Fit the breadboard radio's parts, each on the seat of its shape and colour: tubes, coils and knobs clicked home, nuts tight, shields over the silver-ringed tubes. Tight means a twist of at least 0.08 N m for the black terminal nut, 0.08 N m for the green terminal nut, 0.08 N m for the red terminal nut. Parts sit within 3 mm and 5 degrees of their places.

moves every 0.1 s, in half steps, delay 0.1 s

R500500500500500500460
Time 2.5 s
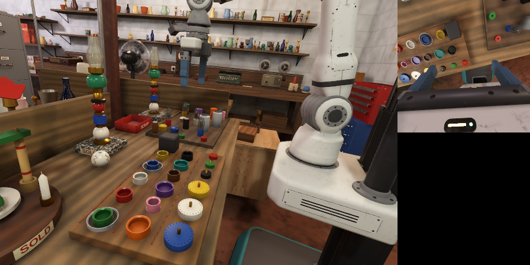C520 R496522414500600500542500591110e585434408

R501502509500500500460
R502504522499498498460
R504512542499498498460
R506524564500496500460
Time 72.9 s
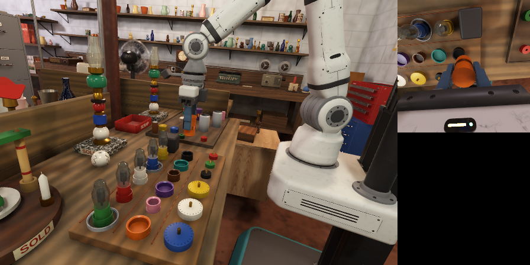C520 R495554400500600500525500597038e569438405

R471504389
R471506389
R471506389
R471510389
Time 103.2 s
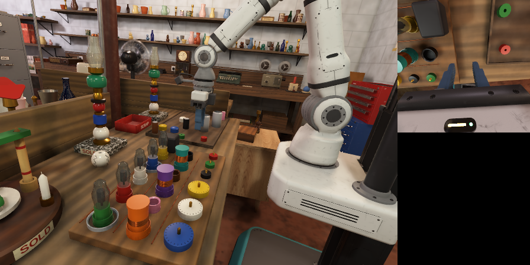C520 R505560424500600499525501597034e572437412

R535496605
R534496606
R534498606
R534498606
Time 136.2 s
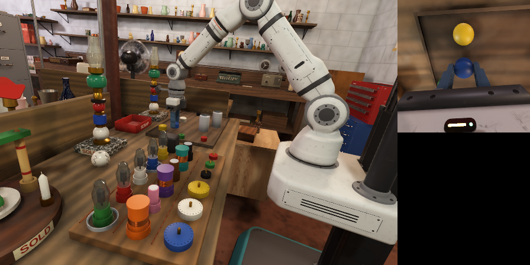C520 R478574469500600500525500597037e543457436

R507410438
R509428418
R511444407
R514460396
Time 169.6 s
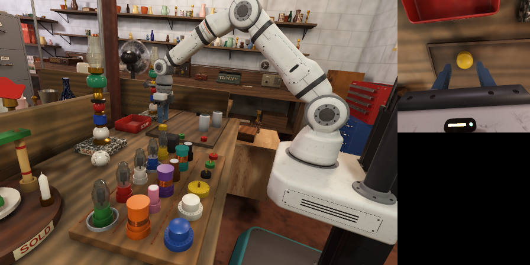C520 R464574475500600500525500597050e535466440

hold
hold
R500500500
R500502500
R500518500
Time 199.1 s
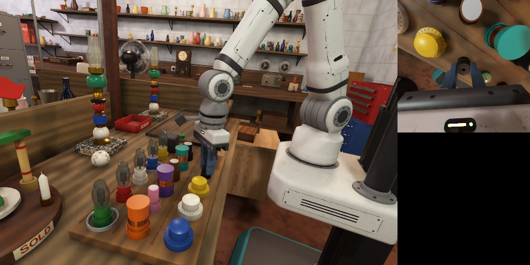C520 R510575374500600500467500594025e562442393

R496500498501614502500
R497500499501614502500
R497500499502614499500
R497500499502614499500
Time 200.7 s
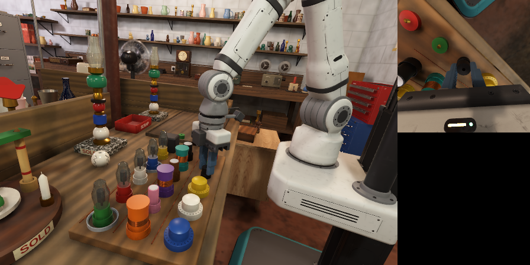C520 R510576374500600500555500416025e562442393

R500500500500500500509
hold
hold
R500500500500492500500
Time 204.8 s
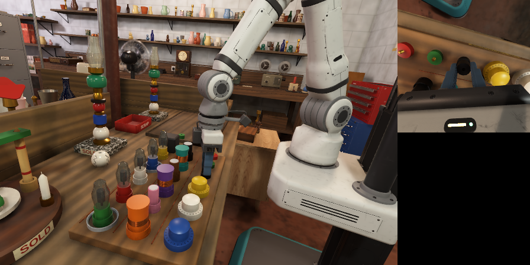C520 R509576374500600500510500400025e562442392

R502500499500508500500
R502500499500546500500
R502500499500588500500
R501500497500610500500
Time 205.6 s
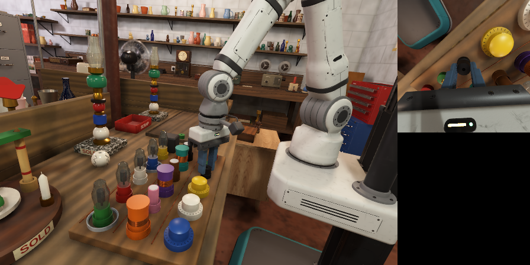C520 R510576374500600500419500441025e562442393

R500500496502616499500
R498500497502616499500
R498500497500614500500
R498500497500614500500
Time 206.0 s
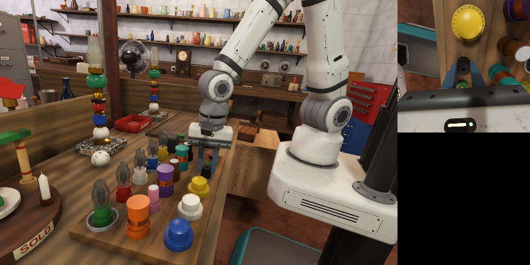C520 R510576374500600500402500520025e562442392

R498500497500614500500
R498500497501616502500
R496500498501616502500
R496500498500614500500
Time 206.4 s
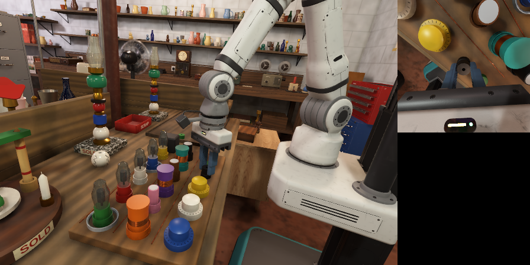C520 R510576374500600500448500586025e562442393

R496500498500614500500
R496500498503614501500
R496500498502614499500
R497500499502616499500
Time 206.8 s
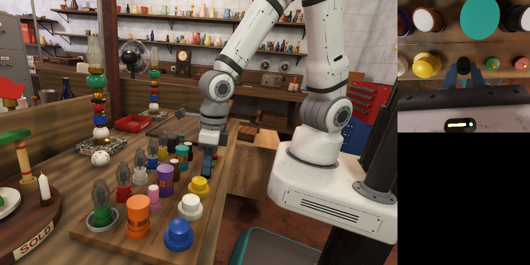C520 R510576374500600500528500596025e562442392

R496500500502616499500
R496500500502614499500
R496500500503614501500
R497500499502614499500
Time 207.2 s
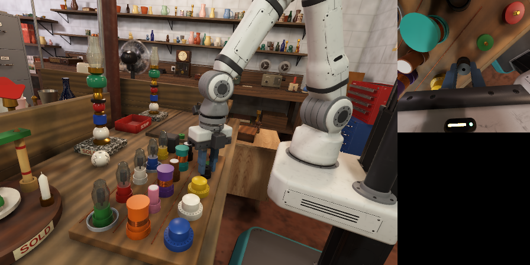C520 R510576374500600500590500544025e562442392

R498500501502614499500
R498500501502616499500
R498500501502616499500
R498500501502614499500
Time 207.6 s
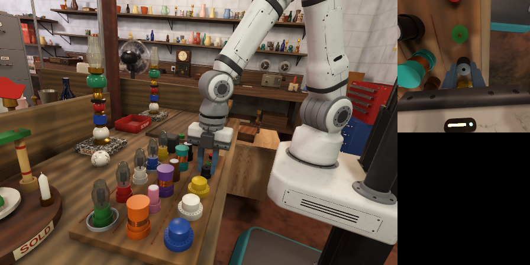C520 R510576374500600500593500463025e562442392

R500500500502606499500
R500500500502568499500
hold
hold
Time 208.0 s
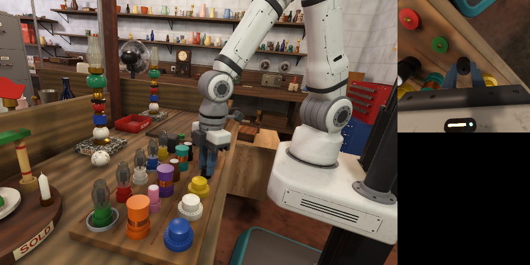C520 R510576374500600500555500417025e562442392

R500500500500500500500
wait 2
R500500500500500500510
R500500500500500500509
hold
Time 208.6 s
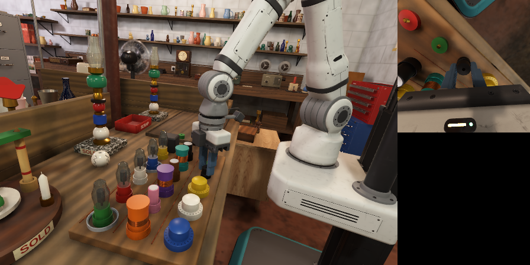C520 R509576374500600500555500416031e562442392

hold
R500500500500492500500
R500500500500456500500
R500498500500416500500
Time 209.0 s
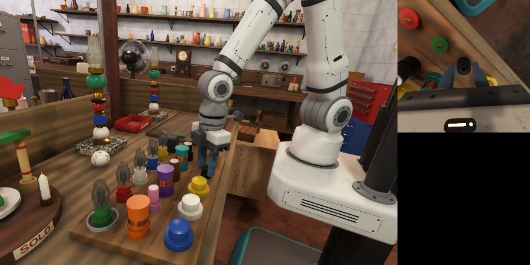C520 R509576374500600500560500420034e562442392

R500498500500396500500
R500500500500392500500
R500500500500392500500
R500500500499392498500
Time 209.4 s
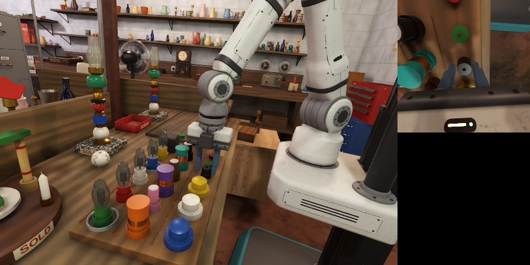C520 R509576374500600500598500482034e562442392

R500500500499392498500
R500500500500392500500
R500500500498392501500
R502500499498392501500
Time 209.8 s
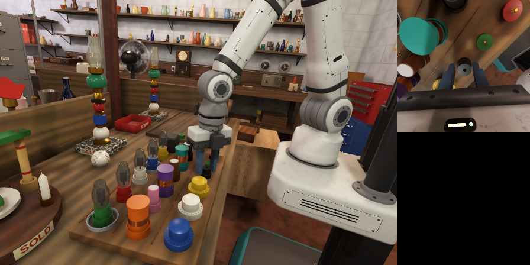C520 R509576374500600500582500557034e562442392

R500500500500392500500
R500498500500392500500
R500498500500392500500
R501500502500392500500
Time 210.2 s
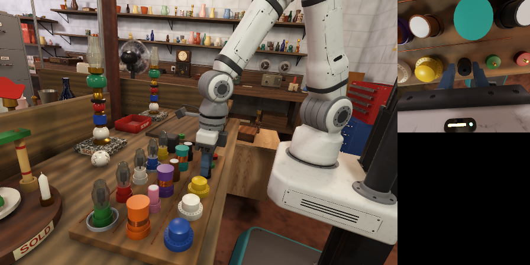C520 R509576374500600500518500598034e562442392

R500500500500390500500
R500500500500392500500
R500500500500392500500
R500500500500392500500
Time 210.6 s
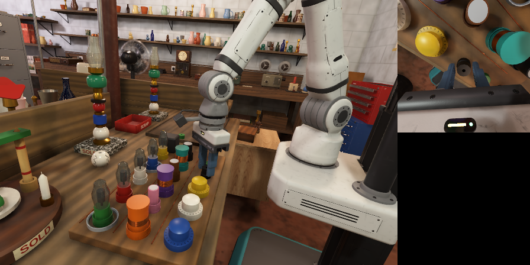C520 R509576374500600500443500582034e562442392

R500500500500392500500
R500500500500392500500
R500500500500392500500
R500500500500392500500
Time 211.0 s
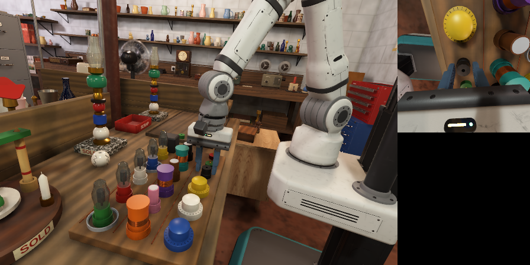C520 R509576374500600500401500517034e562442392

R500498500500392500500
R500498500500398500500
R500500500500434500500
hold
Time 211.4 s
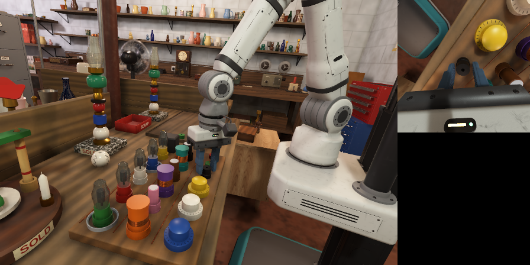C520 R509576374500600500416500446034e562442392

hold
R500500500500500500466
hold
hold
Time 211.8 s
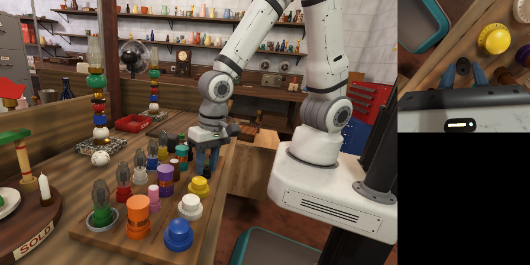C520 R509576374500600500419500442033e562442392

R500498500
hold
hold
R499498498500508500500
R499498498500546500500
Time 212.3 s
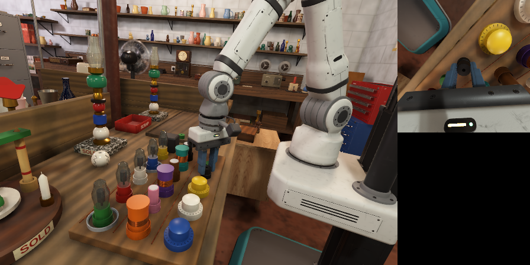C520 R510576374500600500419500442025e562442392

R499498498500588500500
R499498498500610500500
R499498498500616500500
R499498498500616500500
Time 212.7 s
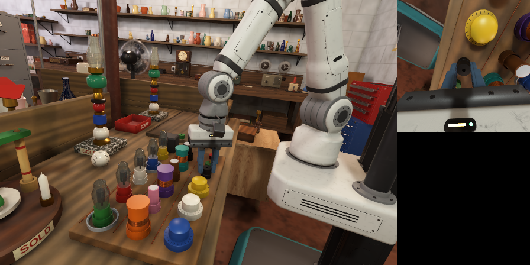C520 R510576374500600500400500490025e562442392

R499498498501616502500
R499498498500616500500
R499498498500616500500
R497498499502616499500
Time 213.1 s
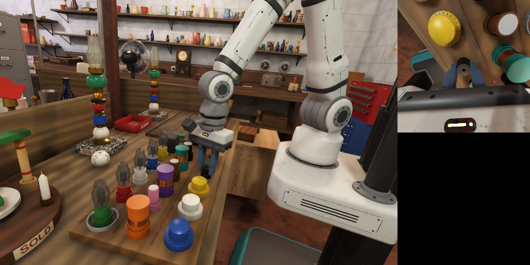C520 R510576374500600500434500575025e562442392

R497498499502616499500
R497498499501616502500
R497498499501616502500
R497498499500614500500
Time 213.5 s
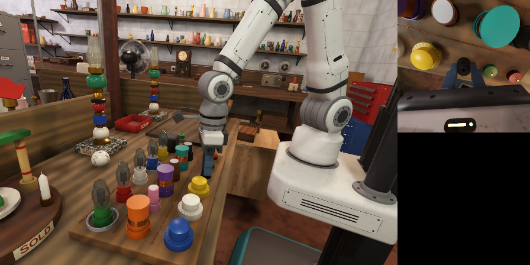C520 R510576374500600500501500600025e562442392

R497498499503614501500
R497498499503616501500
R499498498502616499500
R499498498502614499500
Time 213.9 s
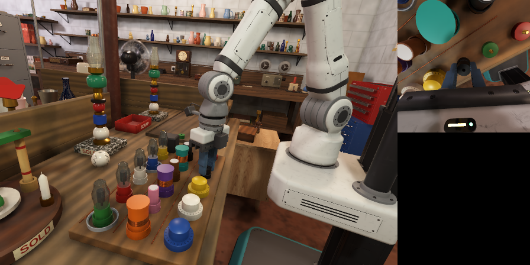C520 R510576374500600500574500567025e562442392

R499498498502608499500
R499498498502570499500
hold
hold
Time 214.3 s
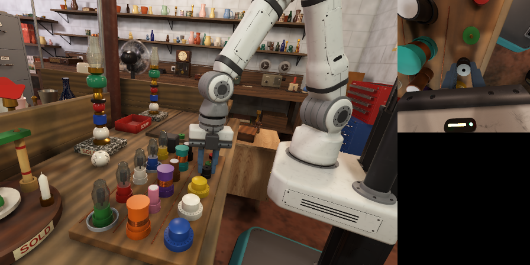C520 R510576374500600500600500503025e562442392

R499498498500502500500
hold
hold
R499498498500516500500
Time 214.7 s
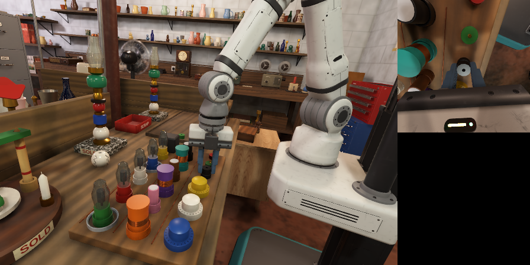C520 R510576374500600500600500501025e562442392

R499498498500528500500
R499498498500522500500
R497498499500512500500
hold
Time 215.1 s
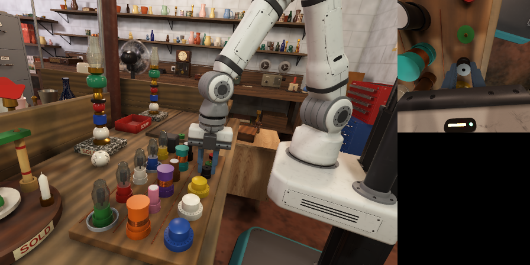C520 R510576374500600500599500490025e562442392

hold
R498498501500504500511
hold
hold
hold
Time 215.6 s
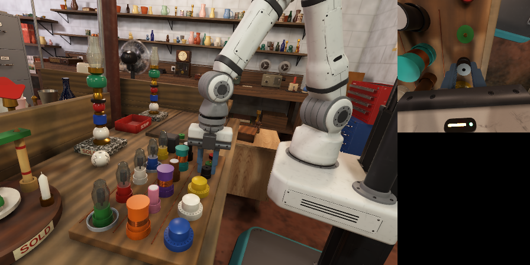C520 R509576374500600500599500488031e562442392

R500490500
R502474499
R500454507500500500503
R495442519
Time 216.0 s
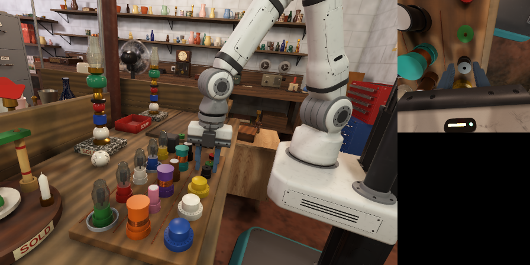C520 R509574374500600500599500487036e564441393

R487442541500498500500
R479454566500496500500
R474470588
R472486601502496499500
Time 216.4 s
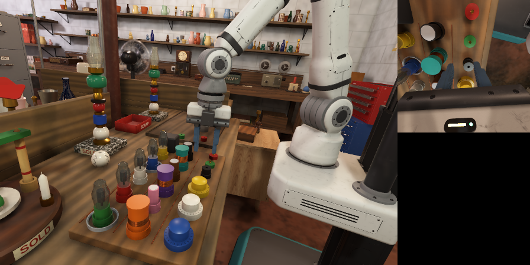C520 R507562382500600500599500489039e571437399

R471498604
R470508602500496500500
R470514602500496500500
R470516605
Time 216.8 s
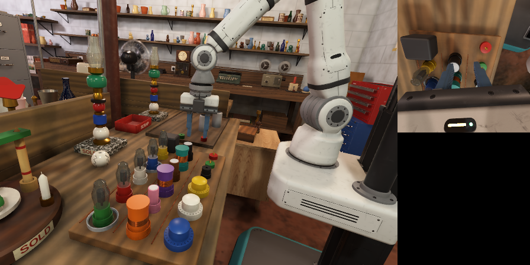C520 R501561404500600500600500491039e569438406

R470516605503496501500
R470520602
R470526602500496500500
R469532600500496500500
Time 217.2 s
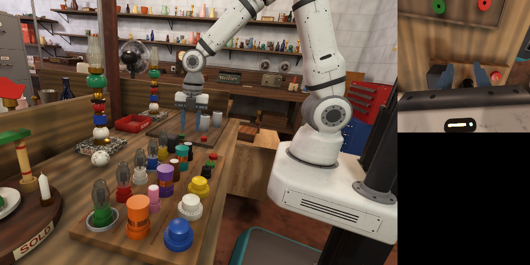C520 R495564426500600500600500494039e561441414

R472536594501496502500
R477538582503496501500
R481534565
R486528546
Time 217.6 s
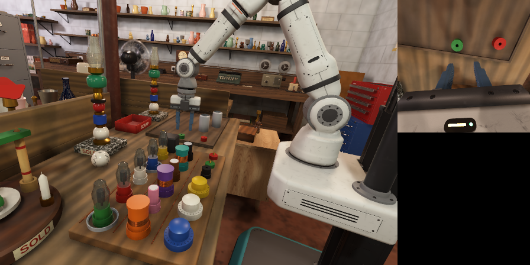C520 R489572445500600500600500497039e552447424

R492516526
R497506511
R499502503500498500500
hold
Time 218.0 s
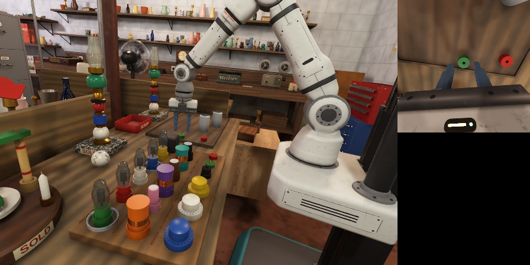C520 R487576452500600500600500497039e548451428

hold
hold
R502514499
R502530499
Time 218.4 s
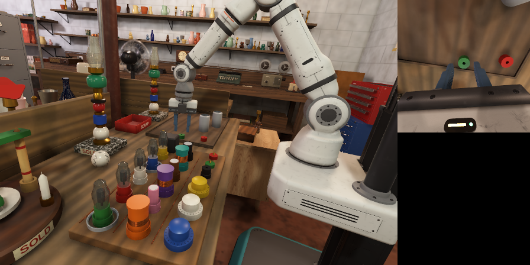C520 R487576452500600500600500498039e548451428

R500534500
R500528500
R502516499
hold
